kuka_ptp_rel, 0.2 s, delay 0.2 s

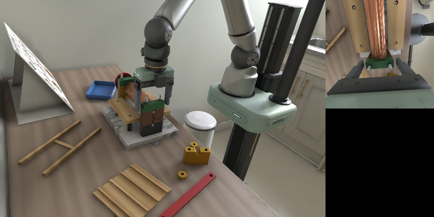R joints 15 25 30 108 -16 51 -67, 515 72 138, 0 0 -100, -100 1 0, 94. Torso joints 499. Base. Camera 851 637 506, -48 -72 -50, -86 51 8

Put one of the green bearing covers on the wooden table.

PTP_REL {A1 0.14, A2 -0.30, A3 0.14, A4 -0.13, A5 0.21, A6 0.44, A7 -0.21}
GRIP(65.3)
